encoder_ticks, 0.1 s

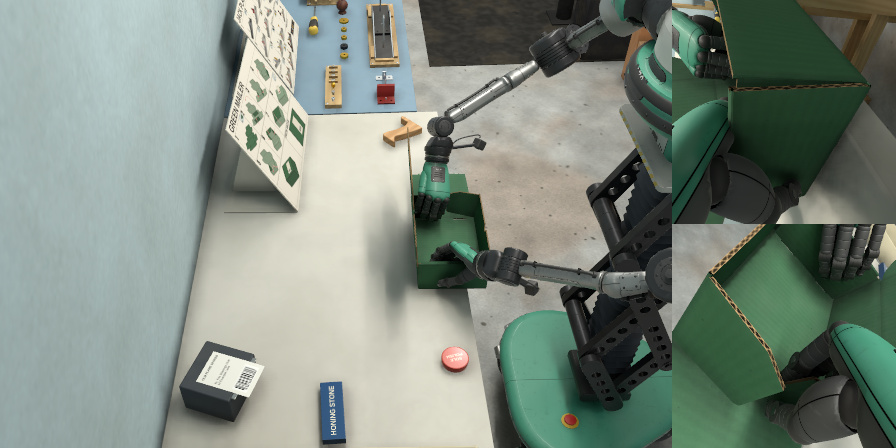R joints 32 29 -53 66 83 -52 -84, 461 -113 818, 15 2 -99, 1 100 2, 0, tips 16 38 124, 21 50 125, 4 51 124, -12 49 122, -27 49 109. L joints 21 41 -59 85 77 -15 -96, 465 112 833, 68 -3 -73, 3 100 -1, 9, tips 14 -35 122, 20 -60 124, 4 -59 124, -12 -60 121, -28 -62 110. Torso joints 423. Base. Camera 661 1236 2085, 2 -72 -69, -100 0 -4
2415,2378,1447,2794,2998,1456,1093,0,16,38,124,21,50,125,4,51,124,-12,49,122,-27,49,109,2291,2512,1382,3014,2924,1874,961,9,14,-35,122,20,-60,124,4,-59,124,-12,-60,121,-28,-62,110,423,0,0,2048

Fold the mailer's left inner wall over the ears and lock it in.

2414,2363,1443,2755,2996,1458,1070,0,16,48,121,21,45,123,4,49,123,-12,48,121,-26,48,109,2294,2510,1378,3006,2944,1876,937,7,15,-37,123,21,-60,124,4,-60,125,-13,-58,121,-28,-60,110,423,0,0,2048
